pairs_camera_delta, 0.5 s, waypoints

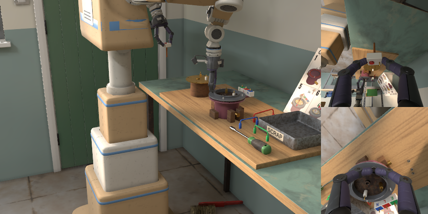R 211 -64 1584, 1 94 33, 26 -33 91, 4, tips 0 -12 130, 0 9 131. L 30 -332 2028, 30 95 -7, 80 -21 56, 31, tips 0 24 146, 0 -23 146. Base. Camera 591, -1 -94 -34

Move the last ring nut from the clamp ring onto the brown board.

R: position x=+0 y=+0 z=+0 rotation rx=-0.4 ry=-20.6 rz=-7.3 grip=-4 thumb thumb_x=+0 thumb_y=+6 thumb_z=-2 index index_x=+0 index_y=-9 index_z=-5 | L: position x=+0 y=+0 z=+0 grip=-15 thumb thumb_x=+0 thumb_y=-12 thumb_z=-4 index index_x=+0 index_y=+16 index_z=-6 | base forward=+0 left=+0 turn_left=+0.0
